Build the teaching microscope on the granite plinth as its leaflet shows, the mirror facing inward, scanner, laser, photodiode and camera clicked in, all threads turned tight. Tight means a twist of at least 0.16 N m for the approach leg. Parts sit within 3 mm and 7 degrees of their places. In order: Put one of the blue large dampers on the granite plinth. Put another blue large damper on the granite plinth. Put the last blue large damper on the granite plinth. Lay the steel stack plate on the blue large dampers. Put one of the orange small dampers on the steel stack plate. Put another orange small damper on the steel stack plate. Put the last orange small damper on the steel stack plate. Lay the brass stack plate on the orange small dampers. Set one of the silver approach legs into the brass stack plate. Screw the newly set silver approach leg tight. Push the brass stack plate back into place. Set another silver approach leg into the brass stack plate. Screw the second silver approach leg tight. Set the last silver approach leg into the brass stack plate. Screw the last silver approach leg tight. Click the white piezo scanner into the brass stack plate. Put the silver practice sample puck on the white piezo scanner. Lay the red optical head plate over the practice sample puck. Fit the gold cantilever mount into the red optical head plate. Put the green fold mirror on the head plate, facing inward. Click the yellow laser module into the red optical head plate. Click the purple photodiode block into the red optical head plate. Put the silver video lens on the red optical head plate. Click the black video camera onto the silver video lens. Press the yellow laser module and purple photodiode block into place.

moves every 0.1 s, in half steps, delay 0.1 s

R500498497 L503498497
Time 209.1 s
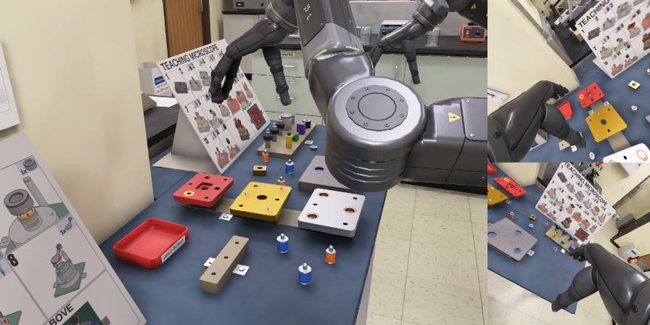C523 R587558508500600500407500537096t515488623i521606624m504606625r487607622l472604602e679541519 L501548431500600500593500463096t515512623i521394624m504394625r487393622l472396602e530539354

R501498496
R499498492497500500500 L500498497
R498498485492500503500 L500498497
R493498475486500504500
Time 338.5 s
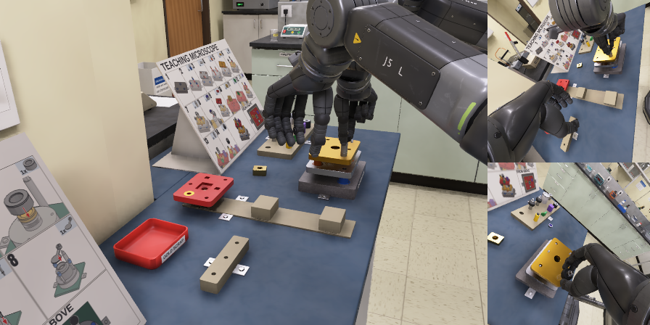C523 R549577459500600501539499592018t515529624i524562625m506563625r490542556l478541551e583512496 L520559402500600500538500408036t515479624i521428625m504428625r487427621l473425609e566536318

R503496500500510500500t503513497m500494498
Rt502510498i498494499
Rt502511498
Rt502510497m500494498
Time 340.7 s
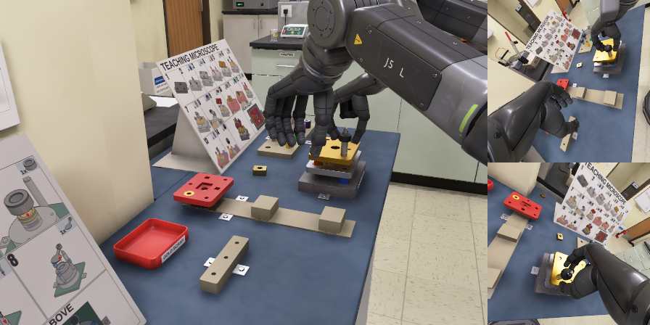C523 R549577459500600500419500558031t515524625i523569625m506570626r490541563l478540557e590510516 L520559402500600500538500408036t515479624i521428625m504428625r487427621l473425609e566537317

R502500501498392499500r500500502
R502498501499394502500r500500502l501499502
R503498503499398502500e550528570
R503498503498406499500
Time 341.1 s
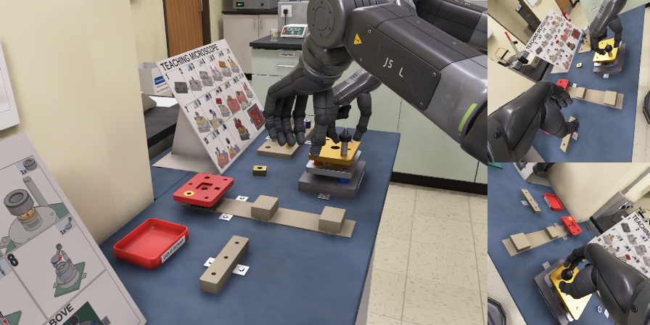C523 R550577459500600501401500483030t515524625i523569625m506569625r490541565l479539559e599516535 L520559402500600500538500408036t515479624i521428625m504428625r487427621l473425609e566537317

R502498501498414499500
R502498501497418500500
R500498503497420500500
R500498503498422499500e487566502
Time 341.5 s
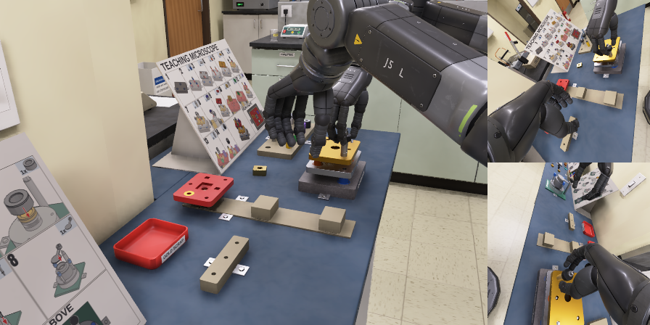C523 R550577459500600501431500428030t515524625i523569625m506569625r490541566l479539559e606522544 L520559402500600500538500408036t515479624i521428625m504428625r487427621l473425609e566537317

R502498501498416499500e474602490
R503500503500406500500e461604469
R502502504500398500500
R502498501500392500500
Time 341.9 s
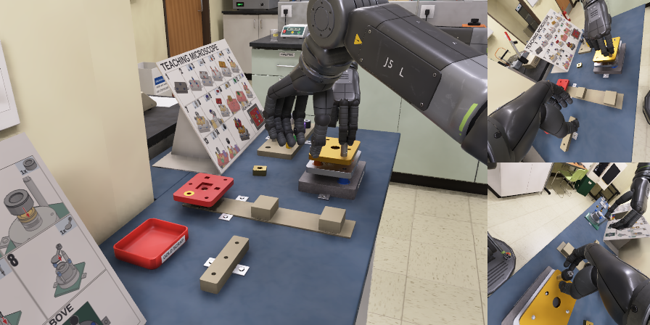C523 R550577459500600500488500401030t515524625i523569625m506569625r490541566l479539559e601540542 L520559402500600500538500408036t515479624i521428625m504428625r487427621l473425609e566537317

R503498500500410500500
R503496500500452500500
hold
hold
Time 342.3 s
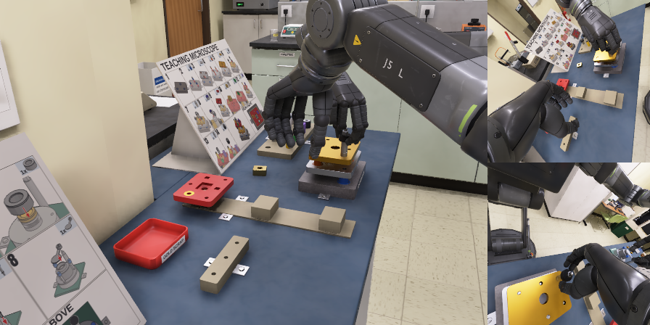C523 R550577459501600500538499408030t515524625i523569625m506569625r490541566l479539559e592544531 L520559402500600500538500408036t515479624i521428625m504428625r487427621l473425609e566536317

hold
hold
hold
R502500501
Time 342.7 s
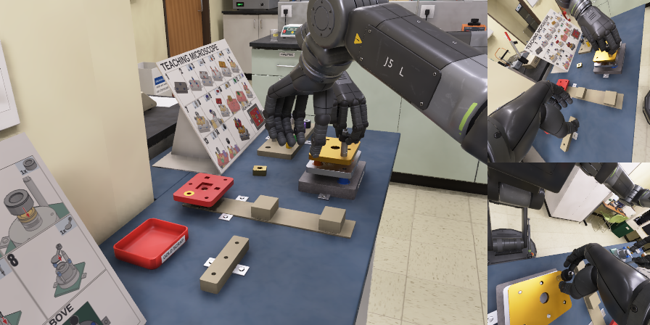C523 R550577459501600500538500407030t515524625i523569625m506569625r490541566l479539559e592544531 L520559402500600500538500408036t515479624i521428625m504428625r487427621l473425609e566536317

R502500501
hold
hold
R503498503500502500500t500503500m500499501
R503500503500504500500t500506500i500497501m500496501
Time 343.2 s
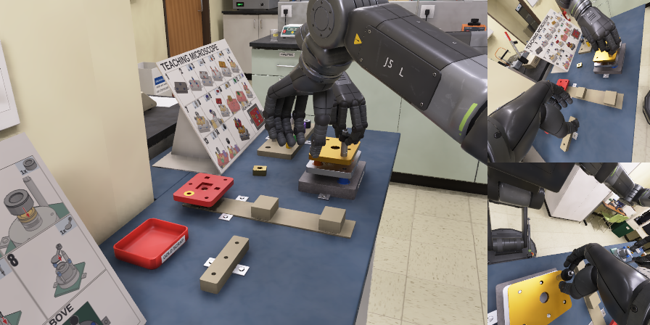C523 R550577459501600500538500407030t515524625i523569625m506569625r490541566l479539559e592544531 L520559402500600500538500408036t515479624i521428625m504428625r487427621l473425609e566536317

hold
R503498500t500506500i500496501m500494500
Rt500501500i500494500m500494500
Ri500493499m500499499
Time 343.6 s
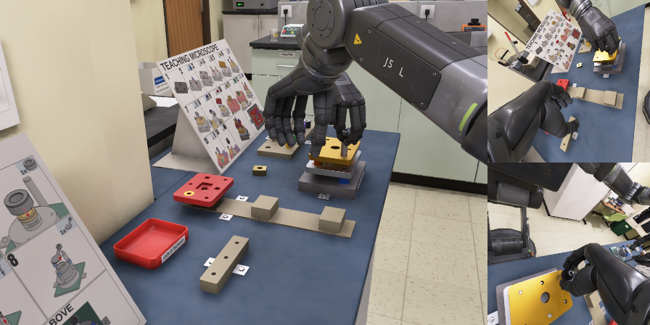C523 R550577459501600500536500407022t515529625i523566626m506565626r490541566l479539559e593544531 L520559402500600500538500408036t515479624i521428625m504428625r487427621l473425609e566536317

Rt500500499i500493499
R503498503499508502500t500504499i500498500m500496499
R502498501500546500500t500510498i500497499m500493499r500500499l500500499e524492534
R502498501502584501500t501515497i499495498m500492498r500500497l500500497
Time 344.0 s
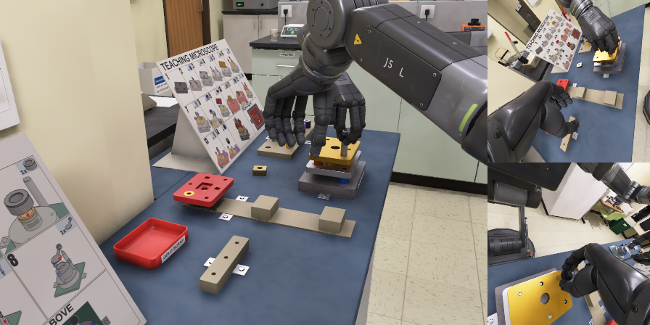C523 R550577459500600500530500405020t515528625i524562626m506564626r490541566l479539559e593544532 L520559402500600500538500408036t515479624i521428625m504428625r487427621l473425609e566536317

R503498500502600501500t501515496l501500497
R503498500499602502500t502516496i499493498m499491497r500500497
R503498500499594502500t502517495i499492498m499490496r500500497l501501497e533460532
R503498500499590502500t502516495
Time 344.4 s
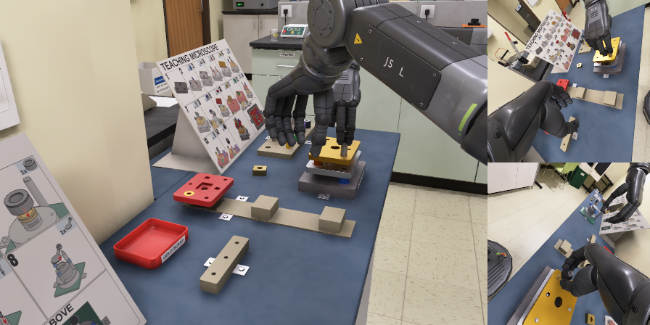C523 R549577459500600501460501408018t515529625i524562626m506563626r490541562l479539556e602540543 L520559402500600500538500408036t515479624i521428625m504428625r487427621l473425609e566537317

R501498498499588502500r500500497e506474505
R500498500498588499500r500500497l500500498
R500498500498592499500
R502498501500598500500r500501497l500500498
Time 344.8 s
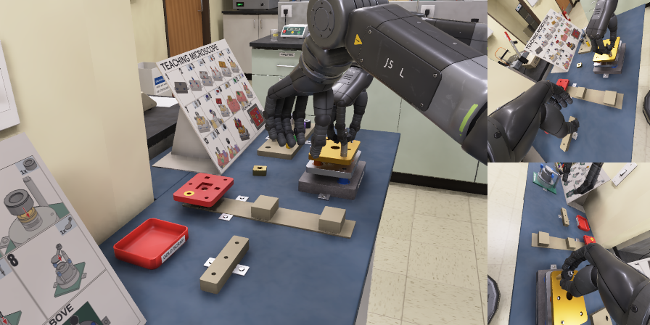C523 R549577459501600500413501451018t515529625i524561626m506563626r490541559l479540553e603534544 L520559402500600500538500408036t515479624i521428625m504428625r487427621l473425609e566537317

R502498501502604501500
R502498501502608501500e441472419
R502498501500610500500r499501499l500501499e442474412
R503498500501610498500e449446400
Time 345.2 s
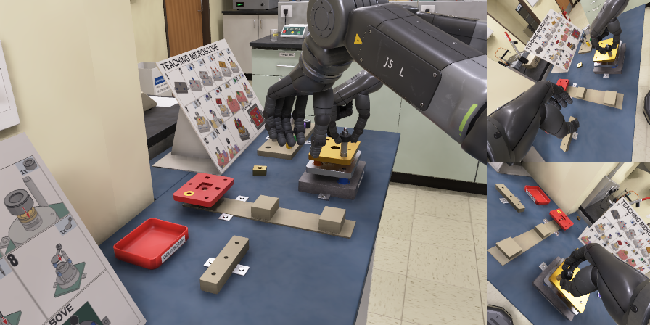C523 R549577459500600499403500525018t515529625i524561626m506563626r491541557l479540552e594529533 L520559402500600500538500408036t515479624i521428625m504428625r487427621l473425609e566537317

R503498500501608498500e466410396 Le500500500
R503498503501610498500e479408394
R503496503501610498500
R504496501501610498500t503516495r500501499l500501500e475504425
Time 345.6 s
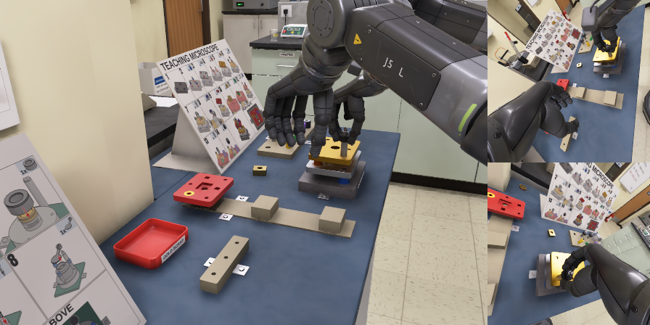C523 R549577459499600500450500587018t515529625i524561626m506563626r490542556l478541551e587514513 L520559402500600500538500408036t515479624i521428625m504428625r487427621l473425609e566537318

R504498501498606499500
R504498501500586500500e487510457
R504496501500564500500e494498468
R506496500500550500500e498488472
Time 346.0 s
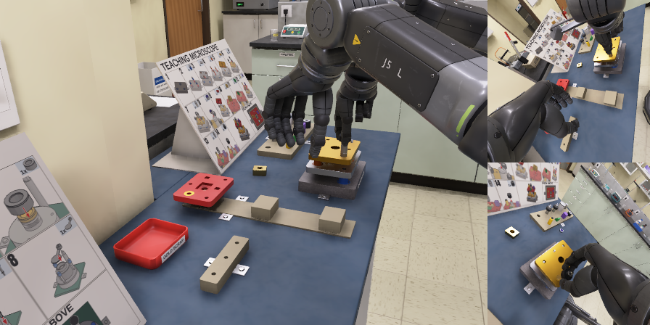C523 R549577459499600500517500599018t516529625i524561626m506563626r490543556l478542551e583516501 L520559402500600500538500408036t515479624i521428625m504428625r487427621l473425609e566537318

R506498500500548497500e515440452
R503498500498540499500e523422440
R502496501499520502500
hold
